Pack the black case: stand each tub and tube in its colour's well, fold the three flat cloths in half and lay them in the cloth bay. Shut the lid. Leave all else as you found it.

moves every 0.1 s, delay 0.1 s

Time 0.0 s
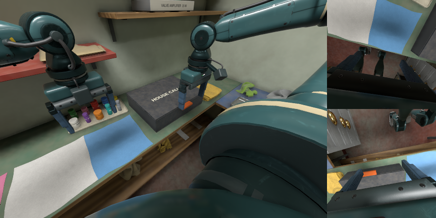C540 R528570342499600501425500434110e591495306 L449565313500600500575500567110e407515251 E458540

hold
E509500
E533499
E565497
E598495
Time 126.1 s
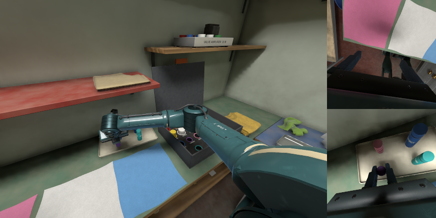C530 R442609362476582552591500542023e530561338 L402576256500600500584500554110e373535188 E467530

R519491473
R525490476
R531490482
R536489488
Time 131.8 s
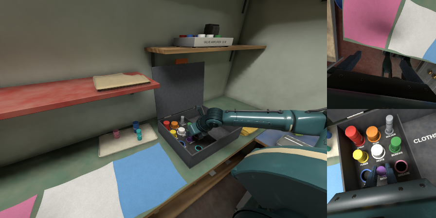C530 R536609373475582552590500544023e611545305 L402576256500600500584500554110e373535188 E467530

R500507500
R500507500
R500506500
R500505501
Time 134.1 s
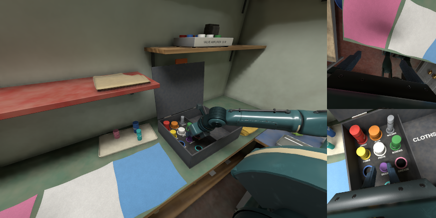C530 R535604367474582551589500545031e613544302 L402576256500600500584500554110e373535188 E467530

R474485482
R467489486500499500506
R462494491
R460498496500499500504
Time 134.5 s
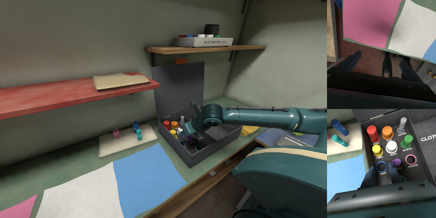C530 R522598360473582551588500547038e607547311 L402576256500600500584500554110e373535188 E467530

R458500500
R457501501e463508535
R457502500
R457502499
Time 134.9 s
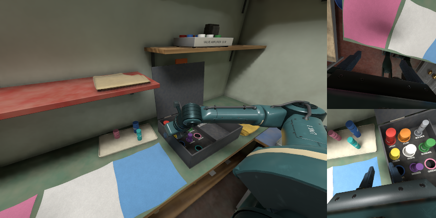C530 R503598360473582551588500548042e591551326 L402576256500600500584500554110e373535188 E467530

R458504498
R458505497500500500503
R458505496
R458504496
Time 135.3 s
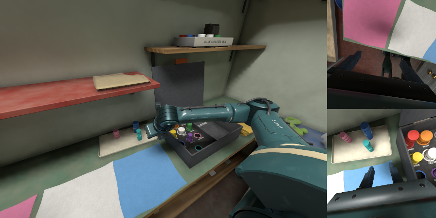C530 R485599359473582550588500547045e572555336 L402576256500600500584500554110e373535188 E467530

R457504496
R457505496
R458505496
R458505497
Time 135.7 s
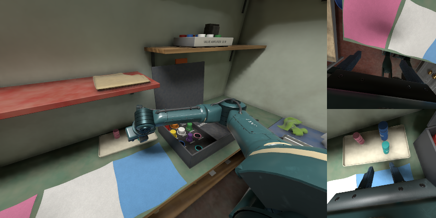C530 R466602357473582550588500547045e553557340 L402576256500600500584500554110e373535188 E467530

R459505499
R462506501
R467508507
R472510514
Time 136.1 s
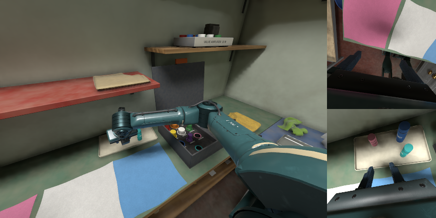C530 R448604358473582550588500547045e536560339 L402576256500600500584500554110e373535188 E467530

R479512521
R484514526
R487513528
R489510526
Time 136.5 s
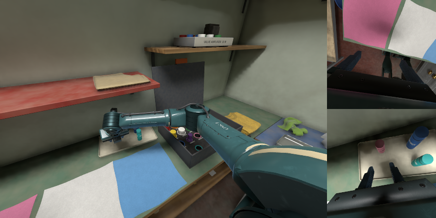C530 R439610367473582550588500547045e528562338 L402576256500600500584500554110e373535188 E467530

R491506521
R493504516
R495502511
R497500507501500500500
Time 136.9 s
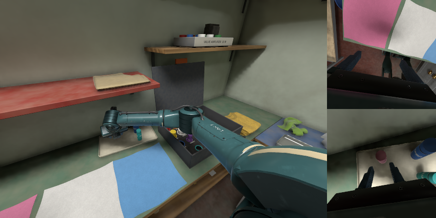C530 R435613376473582550588500547045e524562336 L402576256500600500584500554110e373535188 E467530

hold
R500500501
hold
hold
hold
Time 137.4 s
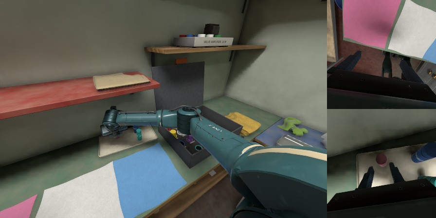C530 R435613377473582551588500547045e524562336 L402576256500600500584500554110e373535188 E467530

R500501502
R499502504
R497503507
R495504511
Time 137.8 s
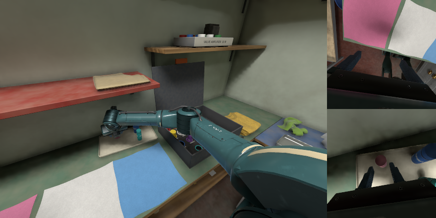C530 R434613379473582551588500547045e523563336 L402576256500600500584500554110e373535188 E467530

R495504513
R495504512
R496503509
R498502505
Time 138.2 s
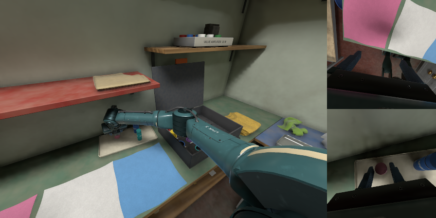C530 R432615384473582550588500547045e519563334 L402576256500600500584500554110e373535188 E467530

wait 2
R500500500
hold
R500500500500500500494
hold
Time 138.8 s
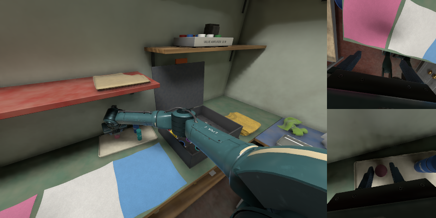C530 R432615384473582551588500547044e519563334 L402576256500600500584500554110e373535188 E467530

R500500500500500500494
R500500500500500500494
hold
R500500500500500500494
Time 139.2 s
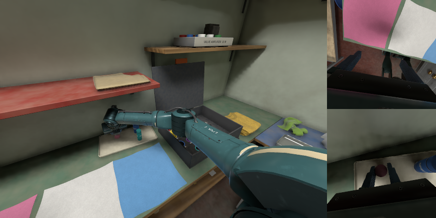C530 R432615384473582551588500547033e519563334 L402576256500600500584500554110e373535188 E467530

hold
R500500500500500500494
hold
R500500500500500500494
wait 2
R500498500
R500496500
R501494498
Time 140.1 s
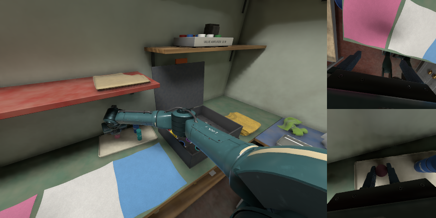C530 R432615384473582551588500547030e519563335 L402576256500600500584500554110e373535188 E467530

R502492495
R505492489e509492505
R508494482e513493506
R512496476e518500505
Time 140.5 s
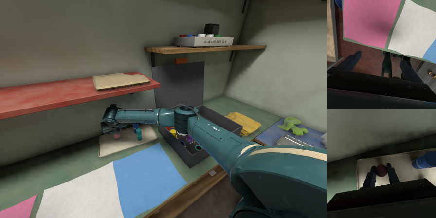C530 R434612380473582551588500547030e523560336 L402576256500600500584500554110e373535188 E467530

R514497471e519501505
R515497469
R515497467
R516495467
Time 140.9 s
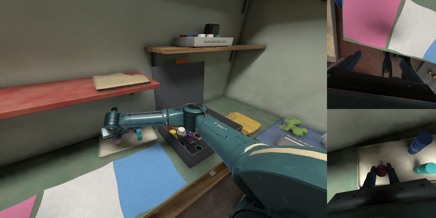C530 R440610366472582551588500548030e531561338 L402576256500600500584500554110e373535188 E467530

R518494468
R522493471
R526492476
R532491484
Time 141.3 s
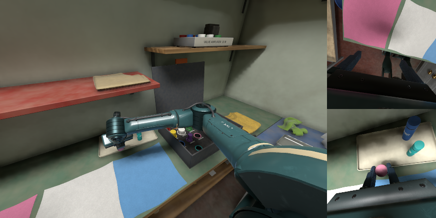C530 R450607353473581551588500548030e539560340 L402576256500600500584500554110e373535188 E467530

R537489490
R541488493
R542488495
R542489497
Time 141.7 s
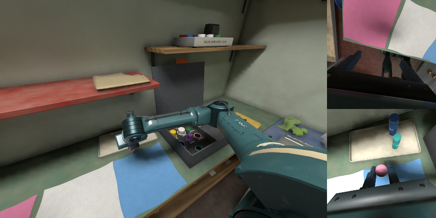C530 R467602349473582551588500548030e555558340 L402576256500600500584500554110e373535188 E467530

R542488498
R541488501499500500500
R541488506
R540487511
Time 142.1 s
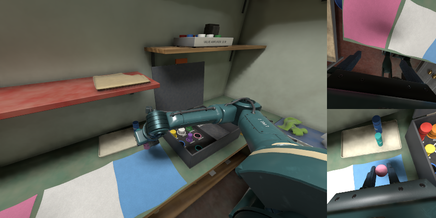C530 R486596350472582551588500548030e575554335 L402576256500600500584500554110e373535188 E467530

R539488514
R539490517
R539491519
R539493520
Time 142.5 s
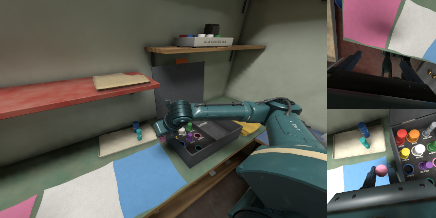C530 R503592357472582550588500548030e593549325 L402576256500600500584500554110e373535188 E467530

R539496520500501500500
R538499521
R538500521500501499500
R539500522
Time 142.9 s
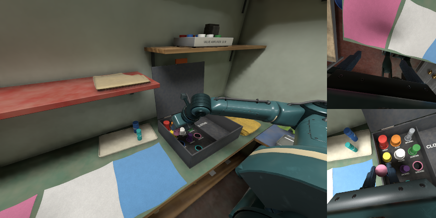C530 R520591366473582551588500547030e606546312 L402576256500600500584500554110e373535188 E467530

R539500522500501500500
R538501520
R536503517500501500500
R532507512
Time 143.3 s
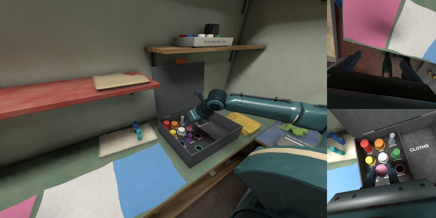C530 R537591374474582551589500546030e612544302 L402576256500600500584500554110e373535188 E467530

R528513507500502500500
R523519500e508499486
R519523495500501500500e507500486
R515522493500501500500e506498488
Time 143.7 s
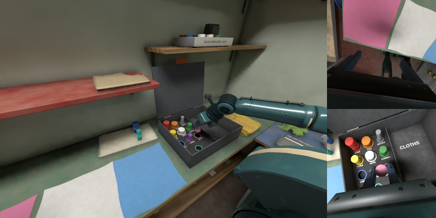C530 R548599375475582552590500544030e616543296 L402576256500600500584500554110e373535188 E467530

R512520493500501500500e504497491
R508514495e503499494
R505509496
R502504498
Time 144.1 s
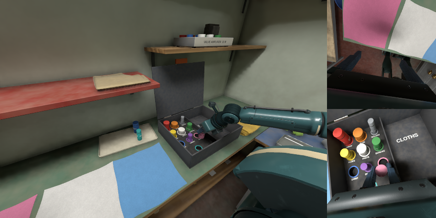C530 R552606373475582552590500543030e617542293 L402576256500600500584500554110e373535188 E467530

hold
R500500500
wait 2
R499500502
R498501504
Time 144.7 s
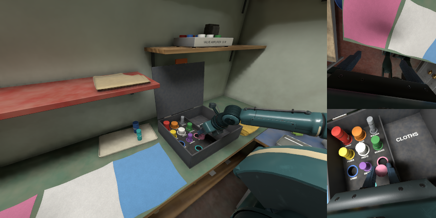C530 R552606373475582552590500543030e617542293 L402576256500600500584500554110e373535188 E467530

R497501507
R497501510
R496502512
R495503512
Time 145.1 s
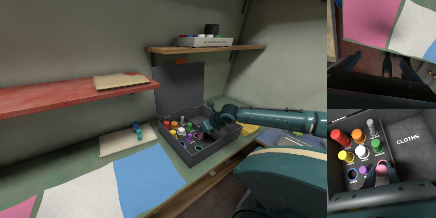C530 R550607377475582552590500543030e615543297 L402576256500600500584500554110e373535188 E467530

R496503510
R497503507
R498502504
hold
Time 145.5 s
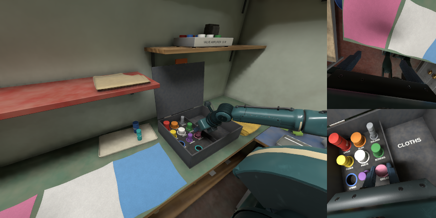C530 R549608380475582552590500543030e614544300 L402576256500600500584500554110e373535188 E467530

hold
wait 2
R500501500
R500502500
R500504500
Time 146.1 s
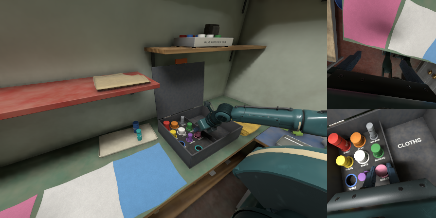C530 R549609380475582552590500543030e614544300 L402576256500600500584500554110e373535188 E467530

R500505500
R500504500
R500502500
hold
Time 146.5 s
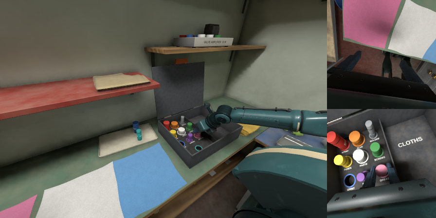C530 R549610380475582552590500543030e613544301 L402576256500600500584500554110e373535188 E467530

hold
R500502500
R500503500
R500505499
R500506499
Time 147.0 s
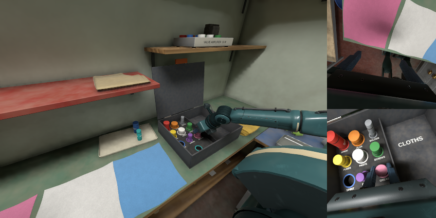C530 R549611381475582552590500543030e613544301 L402576256500600500584500554110e373535188 E467530

R500507500
R500507500
R500505500
R500503500
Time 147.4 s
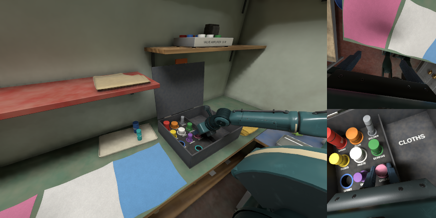C530 R549614380475582552590500543030e613545302 L402576256500600500584500554110e373535188 E467530

hold
hold
hold
R500500500500500500510
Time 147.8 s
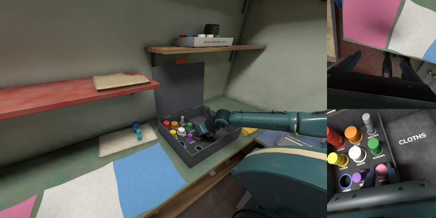C530 R549615380475582552590500543030e613545302 L402576256500600500584500554110e373535188 E467530

R500500500500500500505
hold
hold
hold
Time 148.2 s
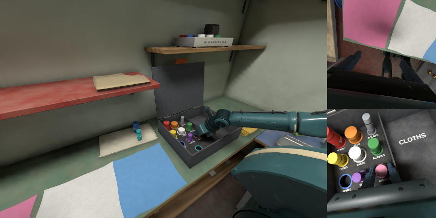C530 R549615380475582552590500543035e613545302 L402576256500600500584500554110e373535188 E467530

hold
R501498499
R501495498
R502490496
R502486494
R500483491
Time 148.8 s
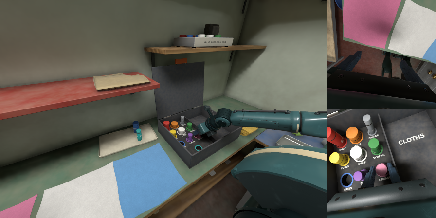C530 R549612379475582552590500543035e614544299 L402576256500600500584500554110e373535188 E467530

R495482488500501500500
R488483483
R481484480
R475485478
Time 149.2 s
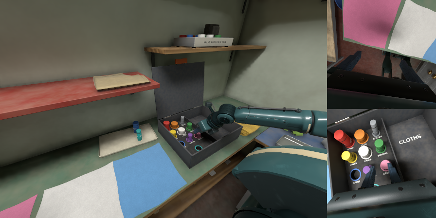C530 R546604373476582552591500543035e615543297 L402576256500600500584500554110e373535188 E467530

R470487477500501500500
R467489479
R466491483500500500503
R463494488
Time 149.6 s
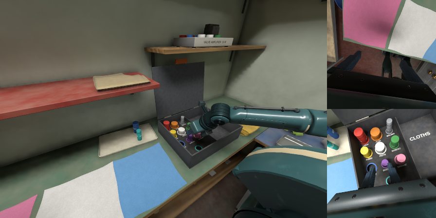C530 R532599363476582552591500542035e612544303 L402576256500600500584500554110e373535188 E467530

R460497492
R459500496
R458501499500500500503
R459502501e463507534
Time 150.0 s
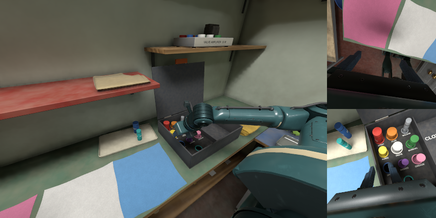C530 R515598360476582552591500542041e600549319 L402576256500600500584500554110e373535188 E467530

R459502503
R459502507
R459504510
R461506513
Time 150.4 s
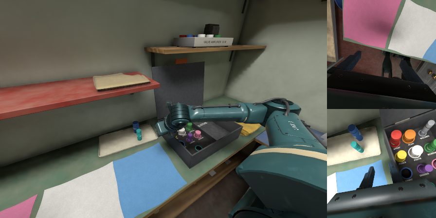C530 R496598363476582552591500542041e582552332 L402576256500600500584500554110e373535188 E467530

R461506514
R463506515
R466506514
R470507514
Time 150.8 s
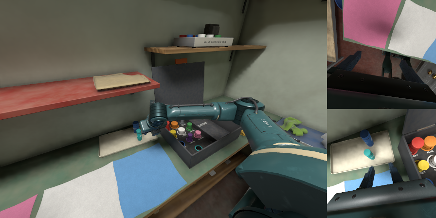C530 R480601369476582552591500541041e566555338 L402576256500600500584500554110e373535188 E467530

R475507513
R481506510
R487505508
R492503506
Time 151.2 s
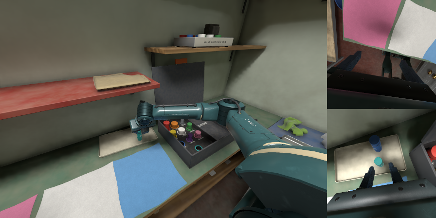C530 R469604374476582552591500542041e557557340 L402576256500600500584500554110e373535188 E467530

R495502504
R497501502
hold
hold
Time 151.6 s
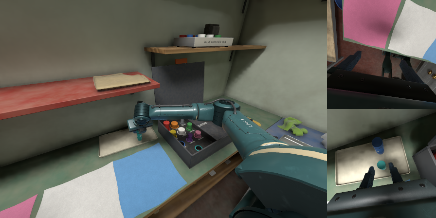C530 R467605376476582552591500542041e555557340 L402576256500600500584500554110e373535188 E467530

hold
hold
R500502501e498496501
R499504502e497497501
R498507504e497502500
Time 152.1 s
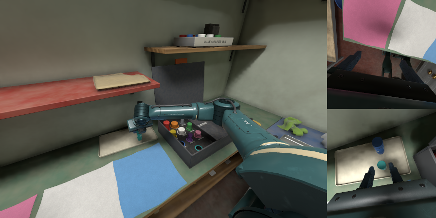C530 R467605376476582552591500542041e555556340 L402576256500600500584500554110e373535188 E467530

R497511506
R497512507
R497511506
R498508505
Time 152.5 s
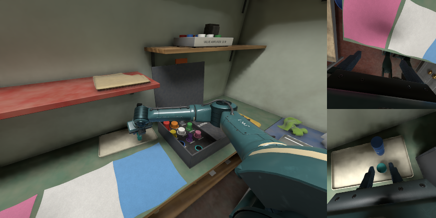C530 R466610379476582552591500542041e553558340 L402576256500600500584500554110e373535188 E467530

R499506503
hold
hold
hold
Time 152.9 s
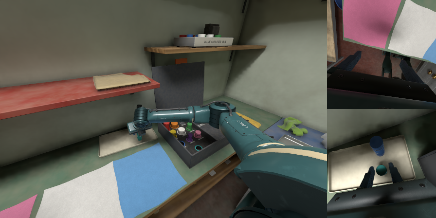C530 R466612380476582552591500542041e553559340 L402576256500600500584500554110e373535188 E467530

R500500500500500500494
hold
R500500500500500500494
hold
R500500500500500500494
